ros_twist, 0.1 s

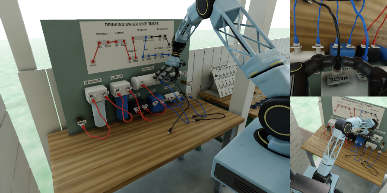R 769 -238 266, 2 24 -97, 9 97 24, 8, tips 0 -18 157, 30 126 156, 0 13 159, -30 127 155. Base. Camera 8 627 636, 71 -58 -39, -64 -76 -3

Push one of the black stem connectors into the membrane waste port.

twist: {linear: {x: 0.003, y: -0.002, z: -0.006}, angular: {x: 0.00, y: 0.00, z: 0.00}}
gripper: {position: 0.000}
thumb: {thumb_x: 0.000, thumb_y: 0.000, thumb_z: 0.000}
index: {index_x: 0.000, index_y: 0.000, index_z: 0.000}
middle: {middle_x: 0.000, middle_y: 0.000, middle_z: 0.000}
ring: {ring_x: 0.000, ring_y: 0.000, ring_z: 0.000}
cmd_vel: {linear: {x: 0.000, y: 0.000}, angular: {z: 0.00}}
